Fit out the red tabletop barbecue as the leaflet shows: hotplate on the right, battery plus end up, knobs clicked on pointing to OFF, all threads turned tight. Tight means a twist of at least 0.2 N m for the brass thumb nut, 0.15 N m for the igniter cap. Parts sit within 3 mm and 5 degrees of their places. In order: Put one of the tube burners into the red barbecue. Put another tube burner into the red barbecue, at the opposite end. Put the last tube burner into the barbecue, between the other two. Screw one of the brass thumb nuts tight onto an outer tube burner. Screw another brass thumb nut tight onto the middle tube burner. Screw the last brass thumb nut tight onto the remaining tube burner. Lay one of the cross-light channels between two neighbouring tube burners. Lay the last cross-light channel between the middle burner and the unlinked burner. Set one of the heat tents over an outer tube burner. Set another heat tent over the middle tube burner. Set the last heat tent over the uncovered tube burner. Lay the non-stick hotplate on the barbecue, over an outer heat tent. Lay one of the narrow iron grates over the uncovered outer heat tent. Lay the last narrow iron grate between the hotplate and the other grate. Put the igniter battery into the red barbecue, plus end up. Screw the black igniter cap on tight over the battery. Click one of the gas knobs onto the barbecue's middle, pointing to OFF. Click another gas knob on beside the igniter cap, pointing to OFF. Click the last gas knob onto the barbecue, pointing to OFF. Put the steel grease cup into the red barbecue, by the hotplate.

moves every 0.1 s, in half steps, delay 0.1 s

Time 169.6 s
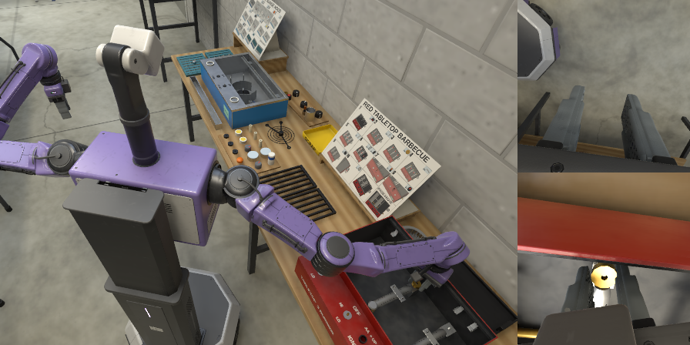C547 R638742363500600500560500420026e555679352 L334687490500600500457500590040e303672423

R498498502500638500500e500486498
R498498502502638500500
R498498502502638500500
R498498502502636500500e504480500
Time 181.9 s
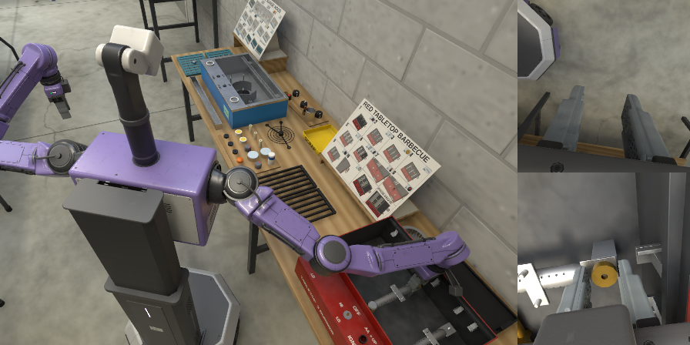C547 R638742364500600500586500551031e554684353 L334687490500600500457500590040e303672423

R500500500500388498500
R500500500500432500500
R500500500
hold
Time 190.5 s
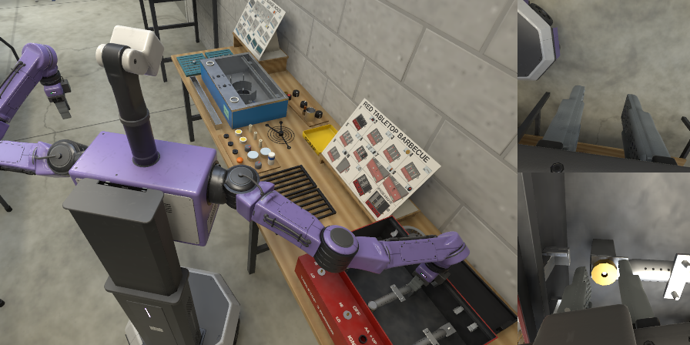C547 R638742364500600500422500438031e556673352 L334687490500600500457500590040e303672423

R500474500
R498444502500498500500e495486491
R493410505500492500500e490476485
R484386518500478500500e485470478
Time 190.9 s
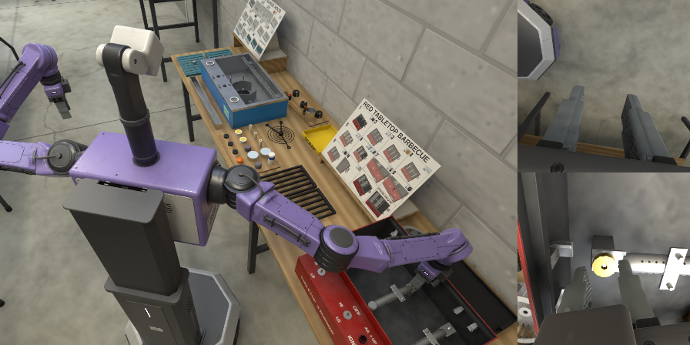C547 R638736364500600500422500438031e555672351 L334687490500600500457500590040e303672423

R470380535500460500500
R456396551498440500500
R446422562498426500500
R441446571498416502500e482494480
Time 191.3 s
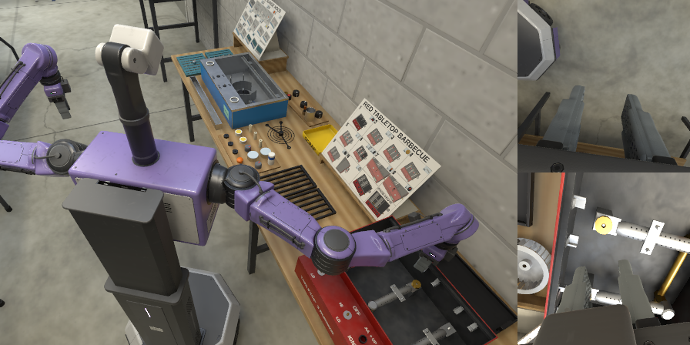C547 R632717370501600500440501420031e552666347 L334687490500600500457500590040e303672423

R441462573500414502500e486506484
R439468575500412502500e488510486
R439470573500412502500e491508491
R437470575500412502500e493506493
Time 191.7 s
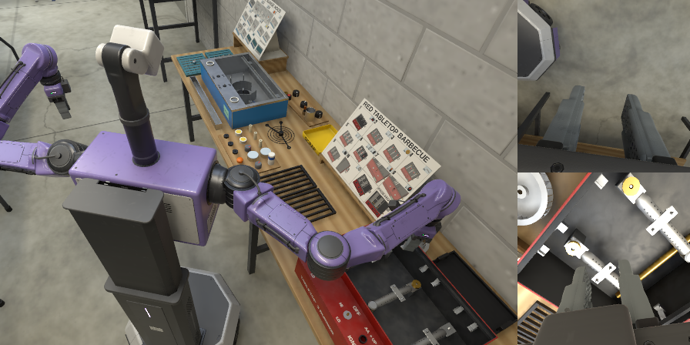C547 R622710382501600500486500401031e548666343 L334687490500600500457500590040e303672423

R439472575500412502500e500506500
R439472575500412502500e502506502
R439472575500412502500e507506507
R439470575500412502500e511506509
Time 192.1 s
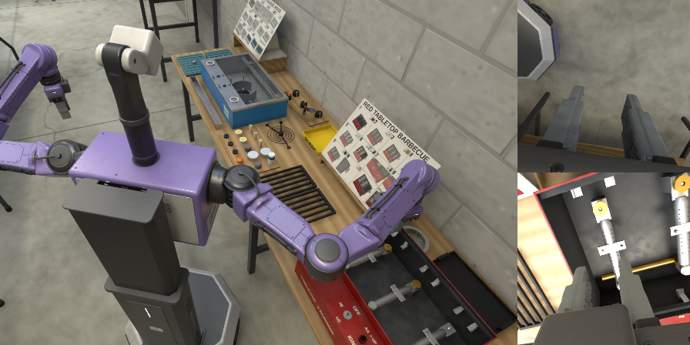C547 R612705395501600500537499407031e548667343 L334687490500600500457500590040e303672423

R439470575500414502500e514506514
R439472575500414502500
R439472575500414502500
R439472575500412502500
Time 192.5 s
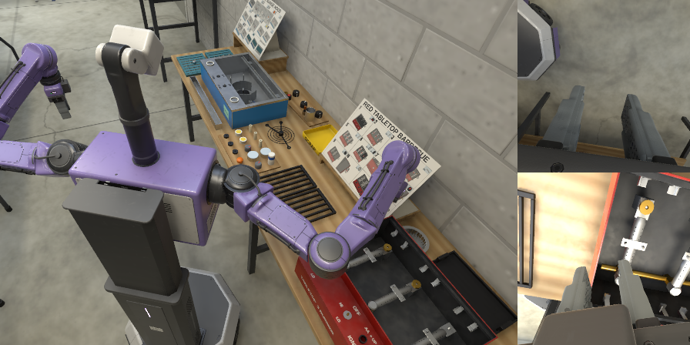C547 R601699408501600500579499438031e550668345 L334687490500600500457500590040e303672423

R439470573500414502500
R441472569500418500500
R446476562500426500500
R460488548500444500500
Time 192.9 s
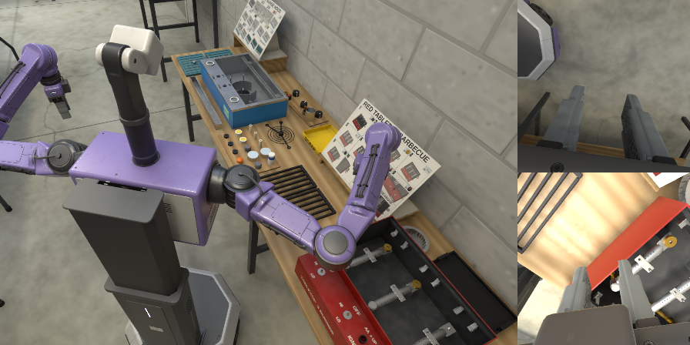C547 R591694420501600500599499485031e554667349 L334687490500600500457500590040e303672423

R476504529500466502500e512514518
R490512513500484502500
hold
R500504500
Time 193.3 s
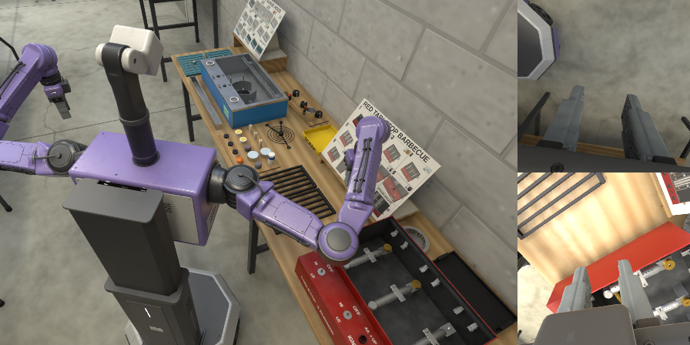C547 R586695425500600500600500506031e556669353 L334687490500600500457500590040e303672423

hold
hold
B500500505
R500500500 B500500519
R500500502 B500500538
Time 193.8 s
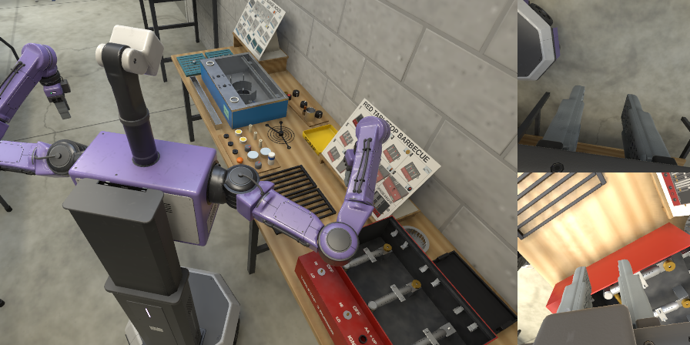C547 R586695426500600500600500507031e556669353 L333687490500600500456500590040e303672423

L496500498 B500500555
R496498503 B500500563
B499500561
B499500550
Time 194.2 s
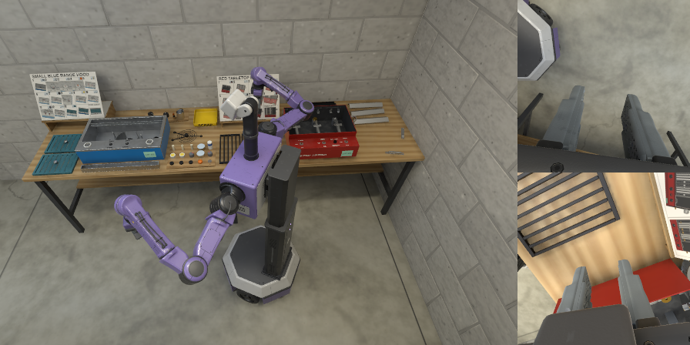C550 R497798640500600500514500599031e565773595 L384790405500600500403500476040e441776363

B499500533
B501500515
R503502503 L497500505 B506500504
B514500502
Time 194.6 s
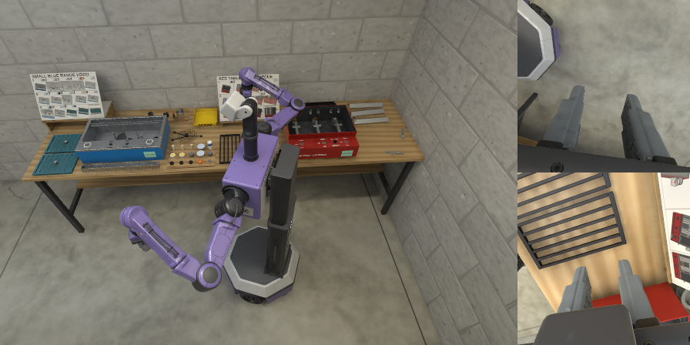C550 R484798638500600500506500600031e553772601 L390790395500600501405500468040e453776357

B524500505
B533500505
B542500506
B550500509
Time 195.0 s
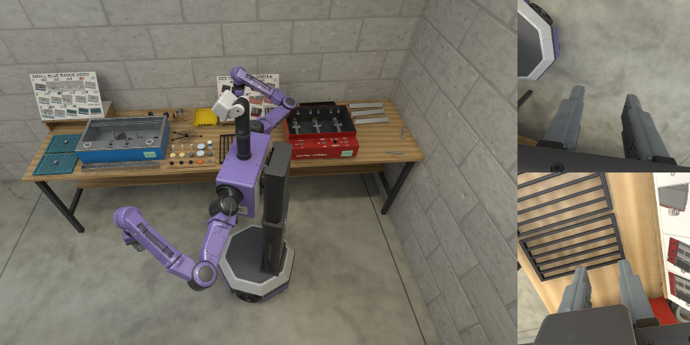C550 R469798641500600500502500600031e541773604 L383790394499600500406500465040e449776358

R498500500 B557500512
B563500515
B568500518
B573500521
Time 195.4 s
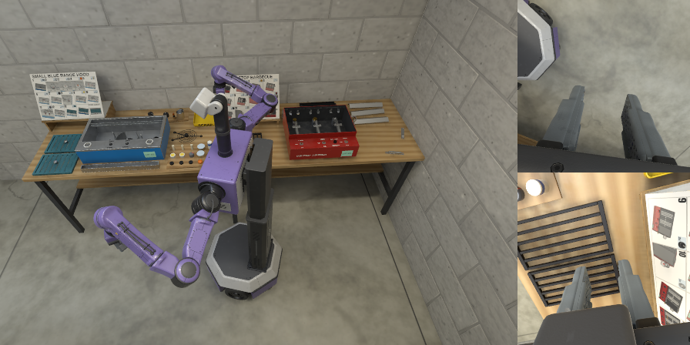C550 R439798645500600500498500600031e515773611 L365790394500600500408500460040e433776361

R498500499 L500502498 B575500523
B577500525
B577500526
B576500527
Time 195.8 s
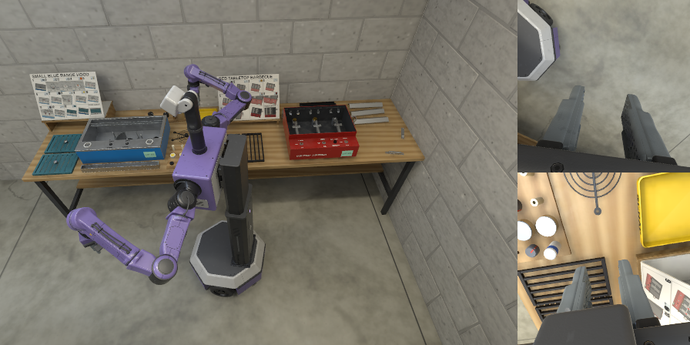C550 R399798647500600500491500600031e478773619 L342790393500600500411500454040e413776364

B574501527
B571501527
B566501525
B561500522
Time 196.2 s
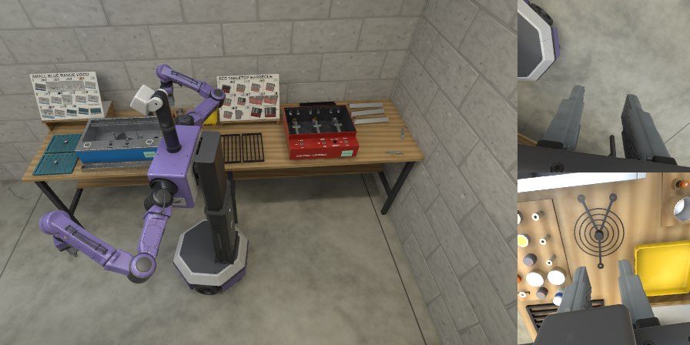C550 R360798647500600500484500599031e439773624 L320790389500600500414500448040e393776365

B555500520
B547500517
L500498502 B539500516
R504498501500500502500 B530500513
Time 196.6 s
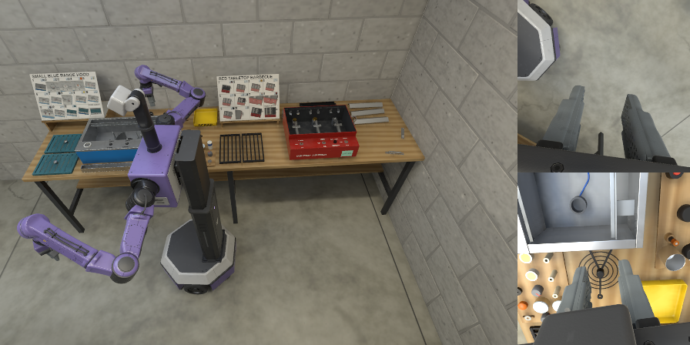C550 R331798645501600500479500598031e410773626 L305791386500600500417500444040e377776365

B522500509
L504498499 B512500505
hold
hold
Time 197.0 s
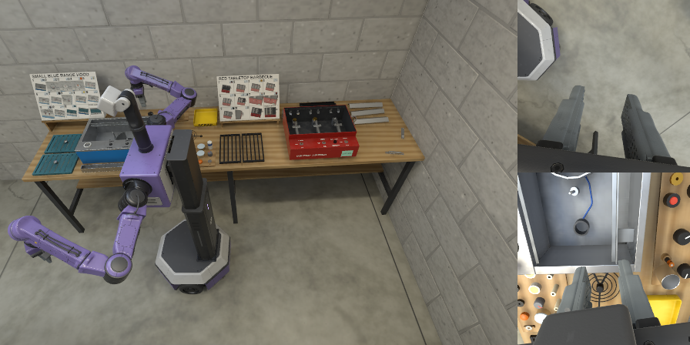C550 R320798644500600500477500597031e398773627 L299790384500600500418500442040e371776365

hold
hold
hold
R494496508500502500500
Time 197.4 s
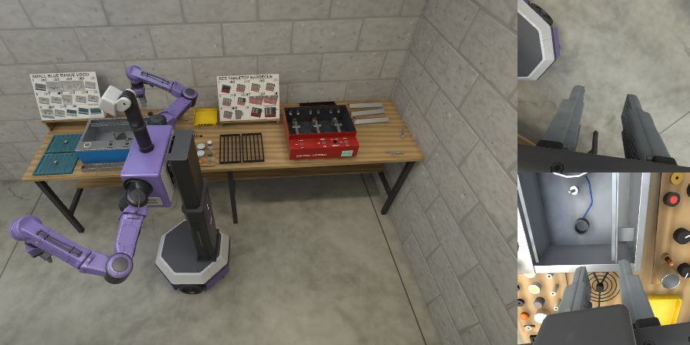C550 R321798644500600500477500597031e398773627 L300790384500600500418500442040e371776365

R488492519500506500500
R474506545500514500500
R459526569500522500500
R446542591500530500500
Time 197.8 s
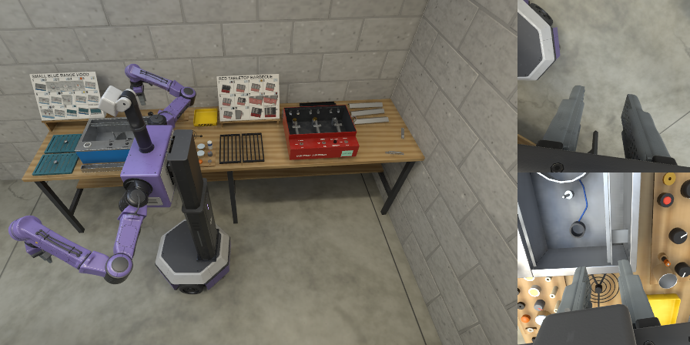C550 R318798648500600500482500598031e395772628 L300790384500600500418500442040e371776365

R440548601500532500500
R438548603502532500500
R440550601502532501500
R439550599502532501500 L501500498
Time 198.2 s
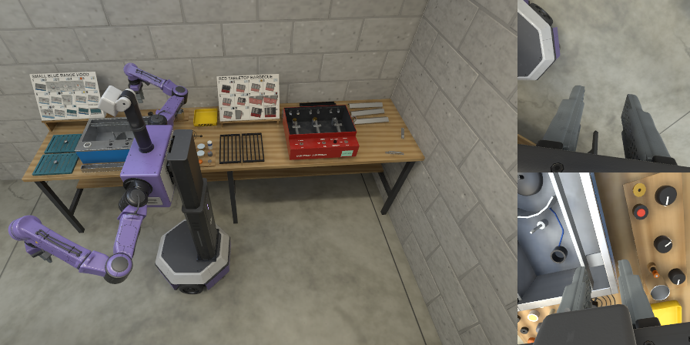C550 R308806665501600499501501600031e383773632 L300790384500600500418500442040e371776365

R441554596502532501500
R453560577502524501500
R469564553504516501500
R488552526504508501500 L498500500
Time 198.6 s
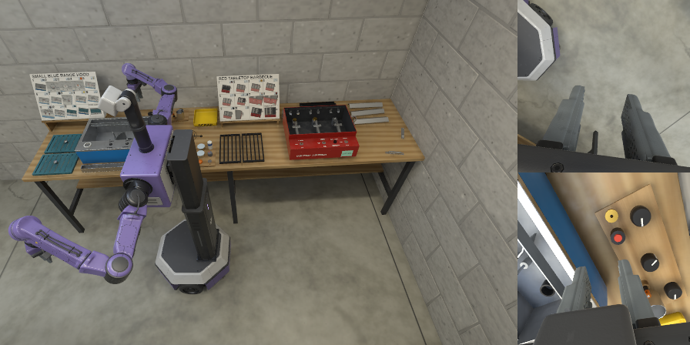C550 R299816680500600499518501598031e368772633 L300790384500600500418500442040e371776365

R496536511 L500500500
hold
R500508502
R500502500 L502500500
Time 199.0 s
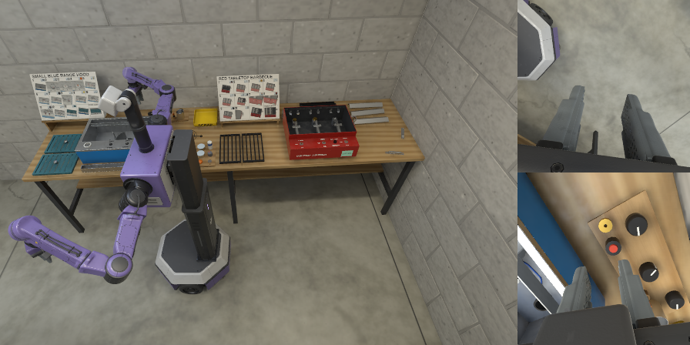C550 R298822683500600500520500598031e365772633 L300790384500600500418500442040e371776365

hold
hold
R496516501500496500505 L500500500
R493536504500492500500 L498500500
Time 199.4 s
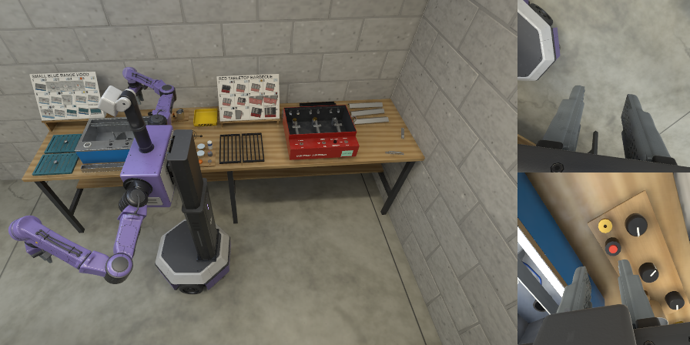C550 R298822683500600500520500598031e366772633 L300790384500600500418500442040e371776365

R485574506500484500500
R481600509500480500500
R480612509500478500500
R481602509500480502500
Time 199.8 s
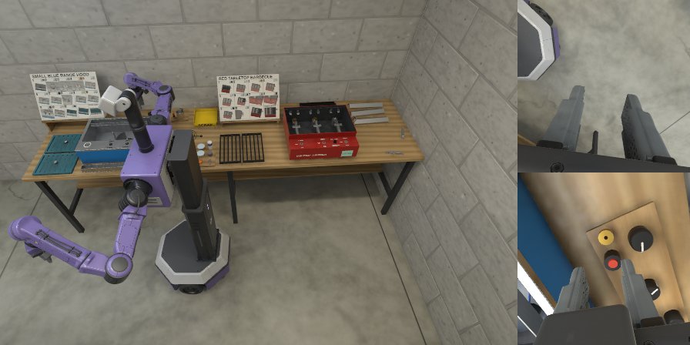C550 R295835684500600500511500599036e363772633 L300790384500600500418500442040e371776365

R487576505500486502500
R495548503
R498522500
hold
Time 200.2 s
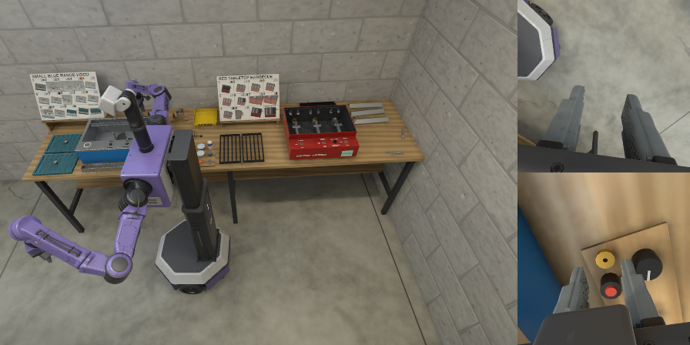C550 R293848685500600500503500600036e356773633 L300790384500600500418500442040e371776365

hold
hold
R508492498 L502500500
R516490498
R518520500
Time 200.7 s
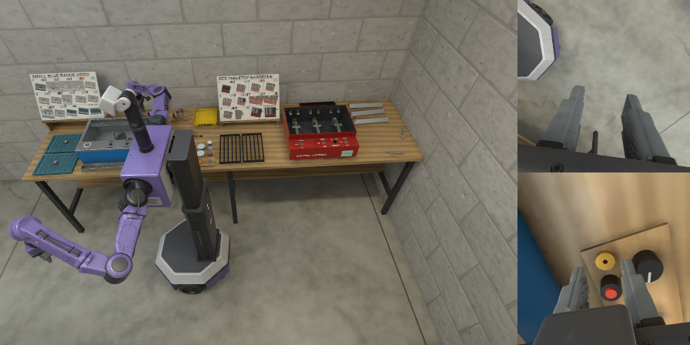C550 R293848685500600500503500600036e357774633 L300790384500600500418500442040e371776365

R514560499500498500500
R506580501
R502570500
R500548502 L498500500
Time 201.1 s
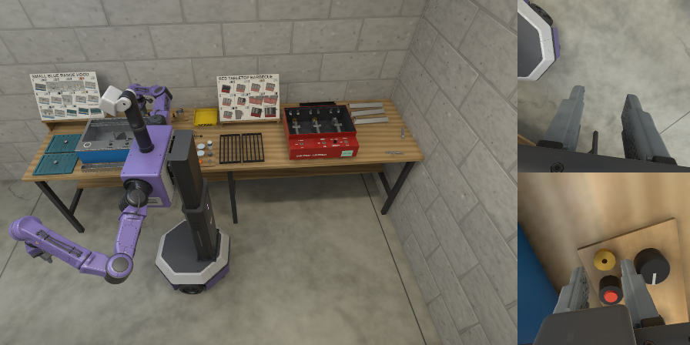C550 R296855684500600500503500600036e357774633 L300790384500600500418500442040e371776365

R502530500 L500500500
R502516501
hold
hold
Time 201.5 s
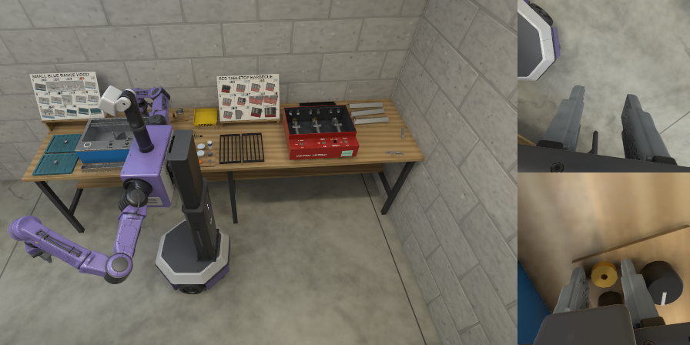C550 R296862684500600500502500600036e354776632 L300790384500600500418500442040e371776365

hold
hold
hold
R498500499
R498500499500500500485
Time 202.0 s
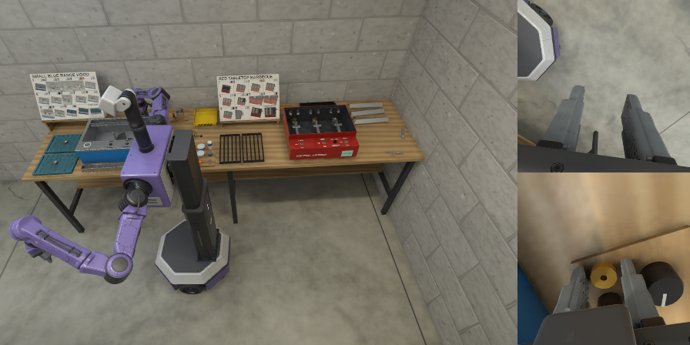C550 R296862685500600500503500600036e354776632 L300790384500600500418500442040e371776365

hold
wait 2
R500490500
R500474500
R500442498
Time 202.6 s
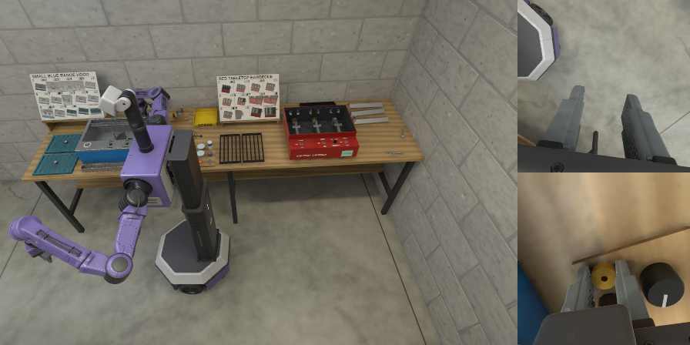C550 R296862684500600500502500600025e354776632 L300790384500600500418500442040e371776365

R501408496500498500500
R494382485500490500500
R484374469500478500500
R468384444500462498500
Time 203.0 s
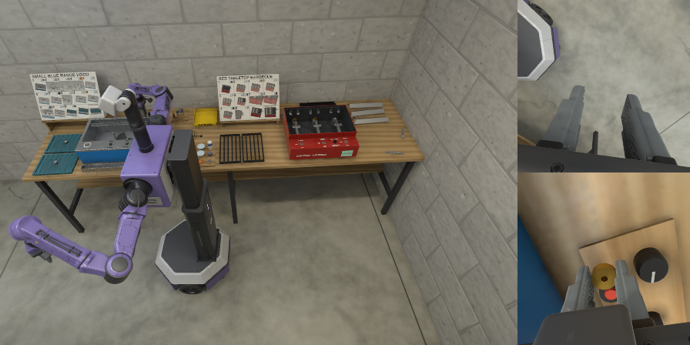C550 R296849684499600500501500600025e360774633 L300790384500600500418500442040e371776365

R454404420500446498500
R441430401500432498500
R434450388500422498500
R430464381500418498500
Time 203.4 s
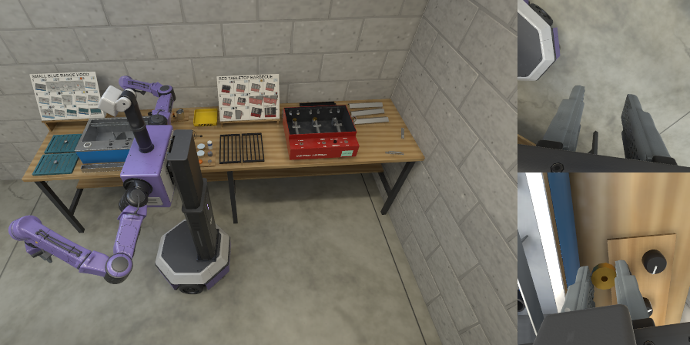C550 R289831672499600501473499596025e364772633 L300790384500600500418500442040e371776365

R430468379500416498500
R429470377498418499500
R430470379498418500500
R430470379498418500500
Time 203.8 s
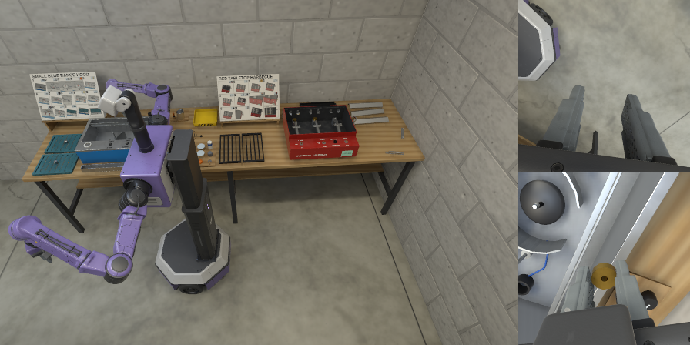C550 R277825652500600501431500572025e359771633 L300790384500600500418500442040e371776365

R430470381500418500500
R428470379500418500500e431490486
R428472379500418500500e425492479
R430472379500418500500
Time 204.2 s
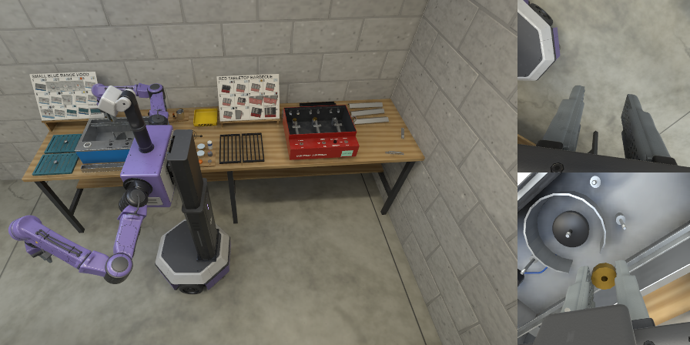C550 R265820631500600501405500531025e348768631 L300790384500600500418500442040e371776365

R430470381500418500500
R430470381500418500500
R430468381498418500500
R430470381498418500500
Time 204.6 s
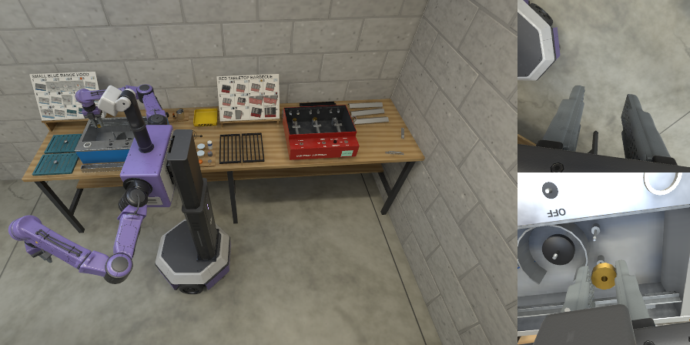C550 R252815610500600501402500481025e334766626 L300790384500600500418500442040e371776365

R430470381498418500500e413494439
R430470381500418502500
R430470381500420502500
R431470383500420502500
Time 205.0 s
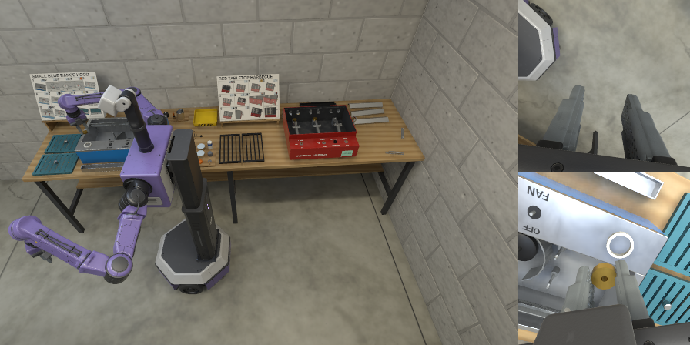C550 R240810589501600500423501436025e319765615 L300790384500600500418500442040e371776365

R433470382500420502500
R437480392500424502500e432502403
R447500406500436502500e444512411
R462520435500454500500
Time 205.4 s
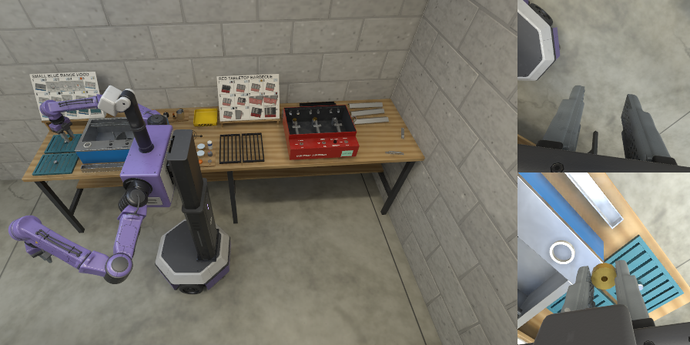C550 R228805569500600501461501408025e305763599 L300790384500600500418500442040e371776365

R478528466
R491522490499490502500
R498512500 L500498502
hold
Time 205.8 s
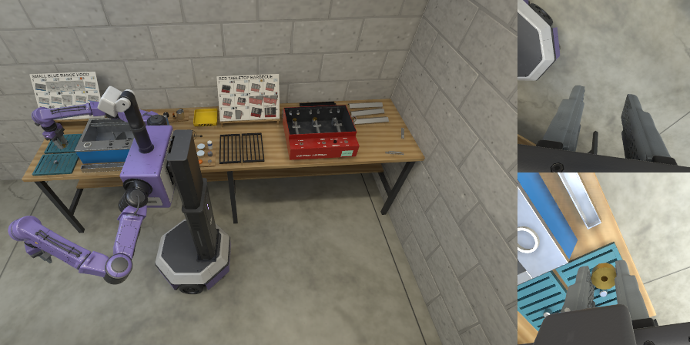C550 R223808560500600501481501402025e301766590 L300790384500600500418500442040e371776365

hold
hold
hold
B497500500
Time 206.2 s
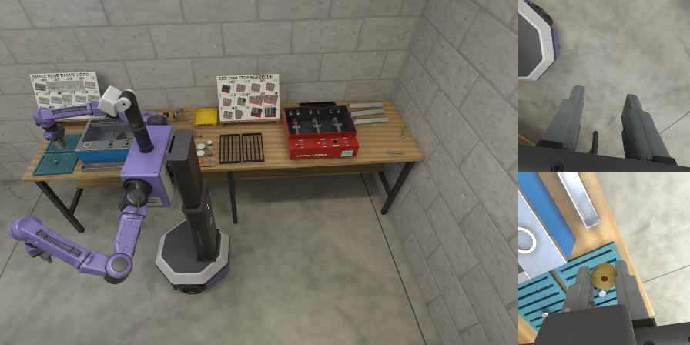C550 R223809560500600500482500402025e301766591 L300790384500600500418500442040e371776365

B492500500
B485500499
B479500497
B472500496
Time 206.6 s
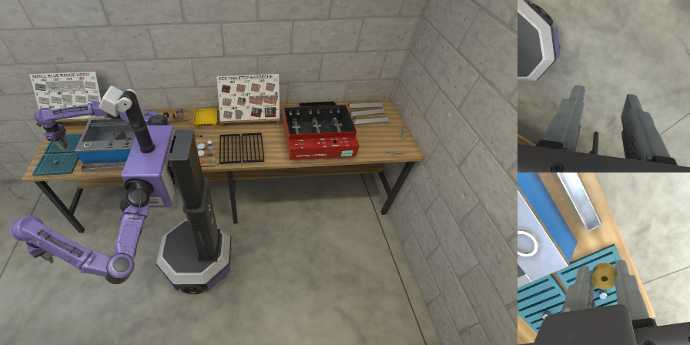C550 R226809560500600500482500402025e304766591 L302790384500600500418500442040e374776365

B466500495
B460500494
B455500494
B450500493
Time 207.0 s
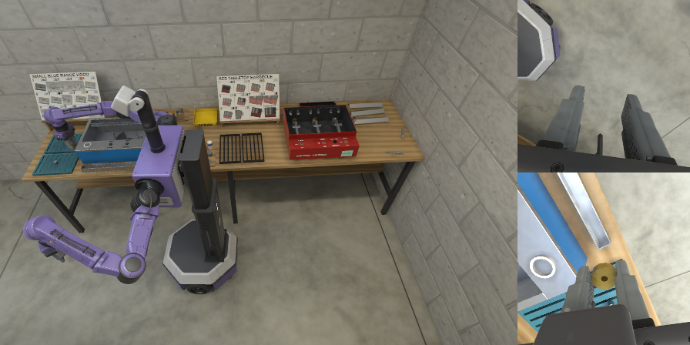C550 R239809562500600500481500402025e317766592 L314790385500600500418500443040e385776365

B445501493
B440501492
B435501494
B431500495
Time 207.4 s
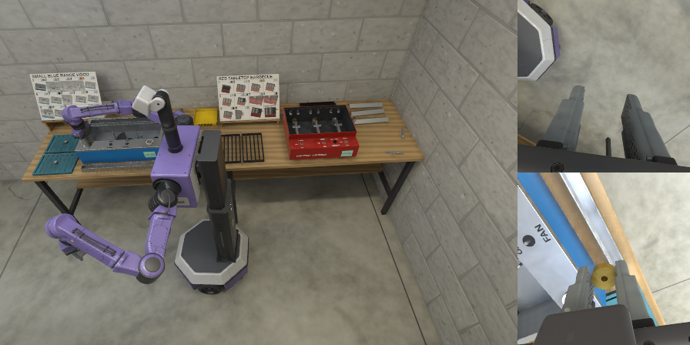C550 R262809565500600500478500402025e341766593 L333790386500600500417500445040e404776365

B428500493
B426501492
B424501490
B421501492
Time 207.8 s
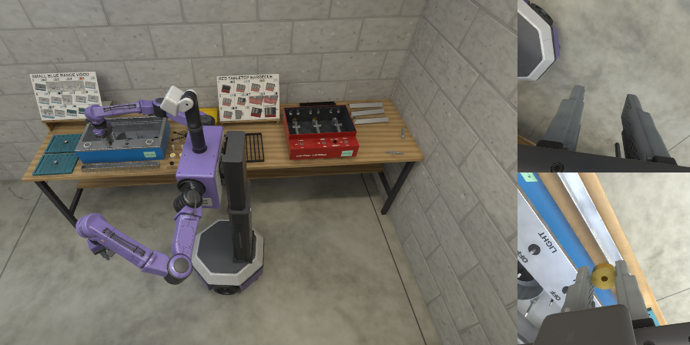C550 R292809567500600500477500403025e370766593 L359790387500600500416500446040e429776364

B420501493
B419501492
B419501492
B419500493
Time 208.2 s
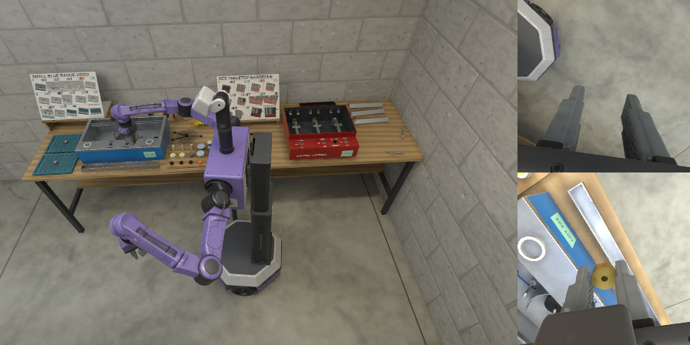C550 R325809569500600500474500403025e404766594 L388790387500600500414500449040e457776363

B420501492
B421501491
B423501491
B425500494
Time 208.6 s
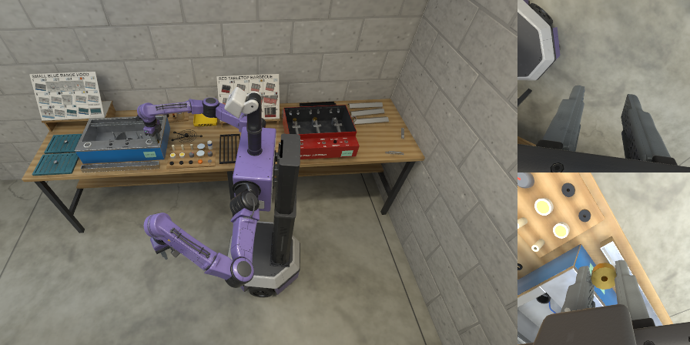C550 R359809570500600500472500404025e439766593 L417790387500600500413500451040e486776361

B428500493
B431501492
B436501492
B440500493
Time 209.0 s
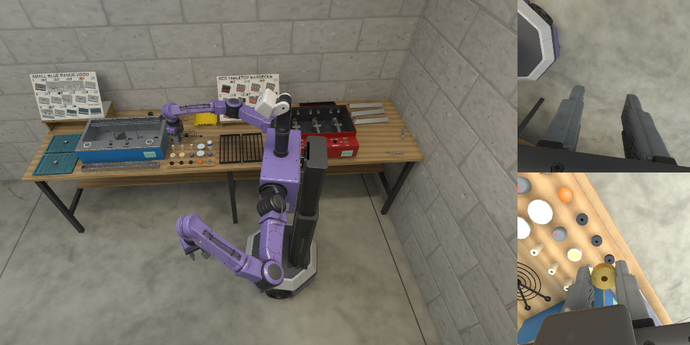C550 R389809570499600500470500405025e469766591 L444790386500600500412500452040e512776359

B444500496
B448500495
B454500494
B460500495
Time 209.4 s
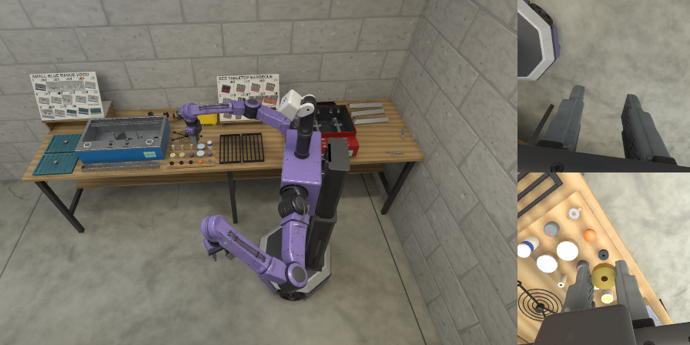C550 R413809570499600500468500405025e494766590 L465790384500600500411500454040e533776356

B466500495
B471500496
B478500497
B484500499
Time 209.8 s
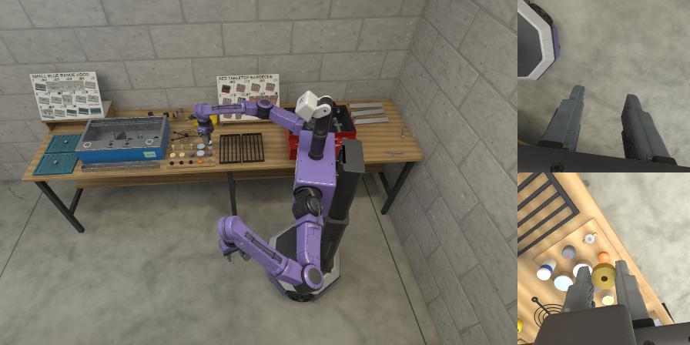C550 R428809570499600500467500406025e509766588 L478790384500600500411500455040e546776355

B491500499
B494500498
B490500489
B478501475
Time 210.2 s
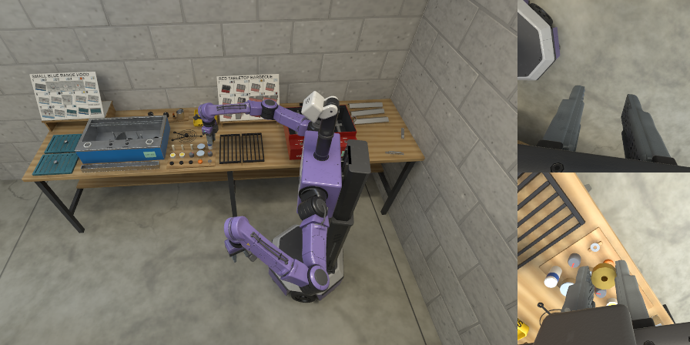C550 R433809570499600500467500406025e514766588 L482790383500600500411500455040e550776354

R507496502500502500500 L504498501 B464502458
R512492505 L509494504 B452503445
R512494505 B443503436
B436504428
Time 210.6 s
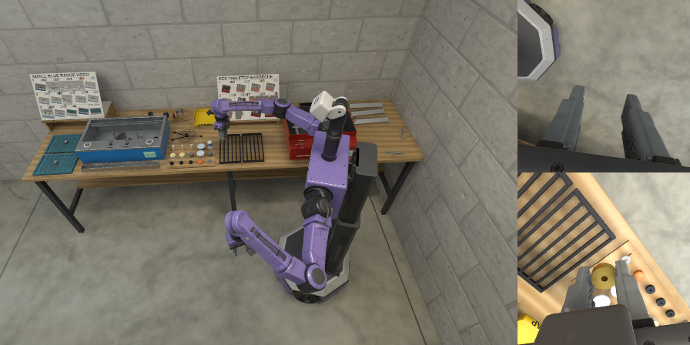C550 R454809582500600500457500410025e537766592 L484790392500600500406500465040e549776356

B432505423
R502498500 B431505421
B434505426
L500500500 B439504433
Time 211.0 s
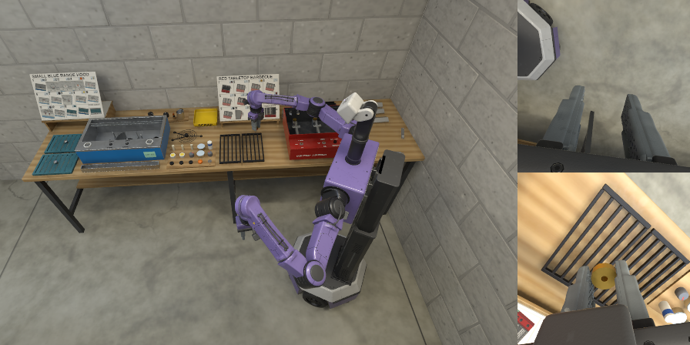C550 R504809601500600500439500421025e586766593 L492790408500600500401500485040e548776359

R498500499 B448503443
R493502498 L496502499 B459502456
R493502498 B472501470
L496502499 B486501485
